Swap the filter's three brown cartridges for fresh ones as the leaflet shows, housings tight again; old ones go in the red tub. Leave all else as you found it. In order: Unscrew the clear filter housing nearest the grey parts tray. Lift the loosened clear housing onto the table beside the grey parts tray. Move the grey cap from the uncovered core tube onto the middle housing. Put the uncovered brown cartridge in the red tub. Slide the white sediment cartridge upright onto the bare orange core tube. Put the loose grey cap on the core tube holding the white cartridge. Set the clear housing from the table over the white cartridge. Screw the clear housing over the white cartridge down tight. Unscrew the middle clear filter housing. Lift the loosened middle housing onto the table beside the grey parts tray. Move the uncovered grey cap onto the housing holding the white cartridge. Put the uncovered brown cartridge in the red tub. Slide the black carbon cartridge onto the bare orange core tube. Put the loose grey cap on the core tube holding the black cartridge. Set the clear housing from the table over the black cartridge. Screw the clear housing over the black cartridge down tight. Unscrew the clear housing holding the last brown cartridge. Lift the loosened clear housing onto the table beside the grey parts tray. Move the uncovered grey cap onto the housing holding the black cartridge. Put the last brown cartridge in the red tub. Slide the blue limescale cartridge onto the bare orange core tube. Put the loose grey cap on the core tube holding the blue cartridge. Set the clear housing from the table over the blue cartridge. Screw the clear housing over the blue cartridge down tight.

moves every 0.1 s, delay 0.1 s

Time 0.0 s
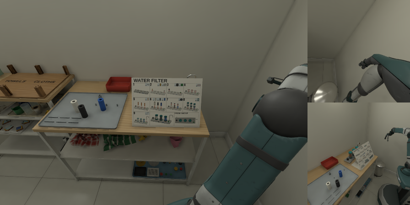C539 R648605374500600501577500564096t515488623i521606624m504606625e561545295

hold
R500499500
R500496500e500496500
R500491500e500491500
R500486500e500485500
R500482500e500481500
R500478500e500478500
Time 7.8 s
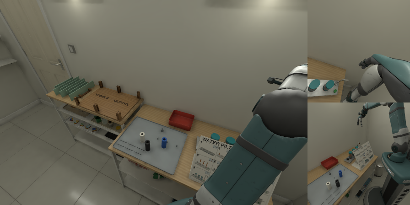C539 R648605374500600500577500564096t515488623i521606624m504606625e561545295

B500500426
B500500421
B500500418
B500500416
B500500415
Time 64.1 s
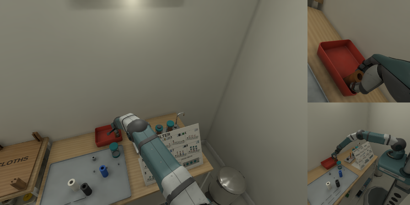C539 R428715422502600498444503583030t515525625i521570625m504569625e485611341

R500499500t500499500i500501500m500501500
R500498500t500497500i500503500m500503500
R500496500t500495500i500505500m500505500
R500488500t500491500i500509500m500509500
R500479499t501493500i500505500m500506500
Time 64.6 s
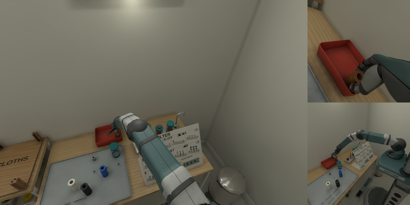C539 R428714422502600498444503583039t514520624i522575625m504574625e486609340

R498468496500499500500t501496500
R495462489500498500500
R486467472499496500500
R478478455499493499500
R472488444499491499500
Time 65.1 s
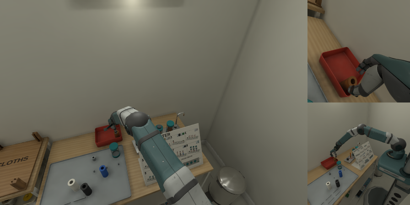C539 R424698414502600498441503581049t515515624i522579625m504579625e484592334

R470493441499490499500
R470498440498490499500
R470500440498490499500
R469501440498490499500
R469502440499489499500
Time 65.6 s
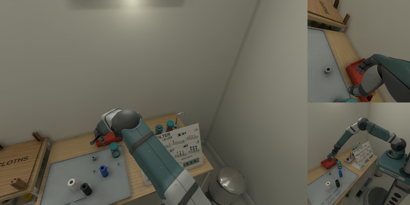C539 R410696384504600497428505569049t515515625i522579625m504579625e477582322

R469502439499489499500
R470502439499489499500
R469502439499489499500
R469503439499489499500
R470503439499489499500
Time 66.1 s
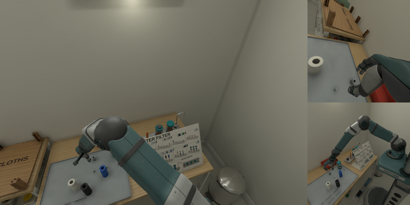C539 R394697354506600497416507553049t515515625i522579625m504579625e468579309

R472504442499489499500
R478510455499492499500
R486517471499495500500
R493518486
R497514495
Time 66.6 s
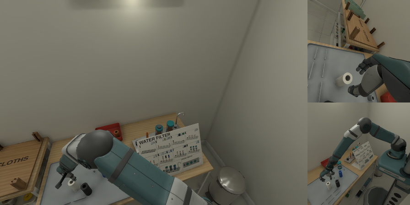C539 R384702332508600497409509540049t515515625i522579625m504579625e462584301

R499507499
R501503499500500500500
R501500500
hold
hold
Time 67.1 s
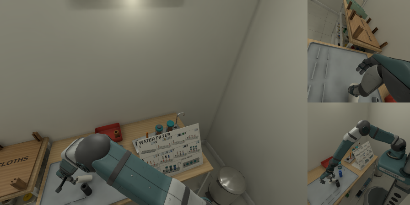C539 R383705332508600496409509540049t515515625i522579625m504579625e461585301

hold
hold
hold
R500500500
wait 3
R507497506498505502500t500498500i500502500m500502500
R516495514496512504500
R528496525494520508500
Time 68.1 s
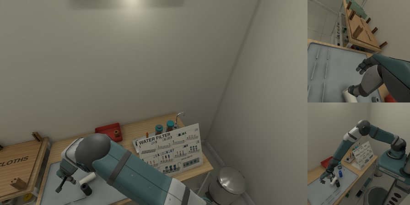C539 R385705333506600495411508545050t515514625i522579625m504580625e463583303

R536501531492526511500
R537516530492526511500
R531529526493521509500
R521531518496514506500
R512523511498508503500
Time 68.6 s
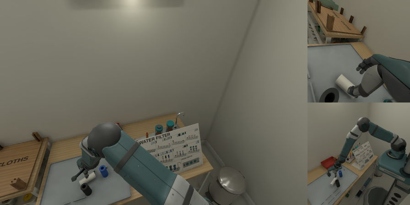C539 R400711346485598484434502575052t515513625i522580625m504580625e467585312

R507512505499504501500
hold
hold
hold
R499507499
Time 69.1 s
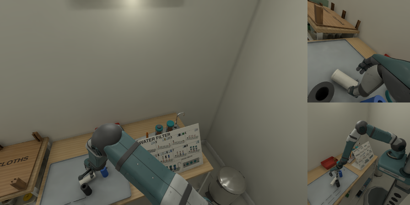C539 R402716348483597483438502578052t515513625i522580625m504580625e467587313

R498514498
R498517498500499500500
R498515498
R498514498
R498514498
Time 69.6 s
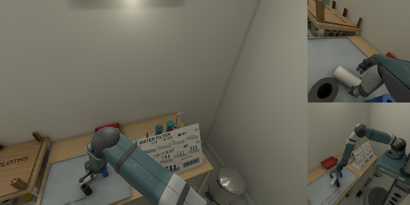C539 R401723347483597483437503578052t515513625i522580625m504580625e464594314

R498513498
R498511498500499500500
R498506499
R500503499
hold
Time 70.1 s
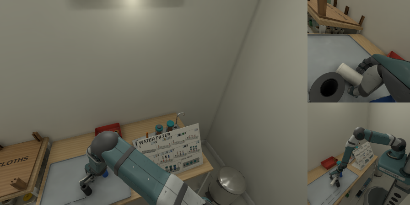C539 R400728346483597483437503577052t515513625i522580625m504580625e463598314

hold
Rt500507500i500494500m500494500
Rt500513500i500488500m500488500
Rt500512500i500488500m500488500
Rt500511500i500489500m500489500
Rt500503499i499499500m500501500
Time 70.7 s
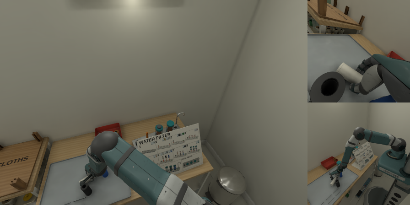C539 R400728346483597483437503577033t515522625i522570626m504570625e463598314

Rt501511497i499496499m500501499
Rt502518495i499492497m500498498
Ri500490497m500496498
Rt501518496i500486497m500492498
R500499500
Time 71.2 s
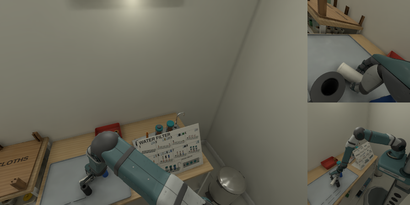C539 R400728346483597483437503577031t515524624i521571625m504571625e463598314

R500497500
R500493500t502518495
R500487500
R500477500
R500467500
